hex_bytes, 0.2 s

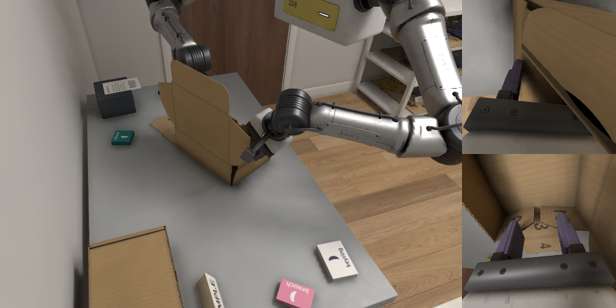R -92 555 793, -1 100 -1, -70 -1 -72, 52. L 63 534 640, -38 84 39, -59 -54 60, 46. Base. Camera 633, 0 66 75, 100 -1 0

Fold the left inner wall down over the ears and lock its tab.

8008008008008008006DA80581783F72C7FE7EF630800800800
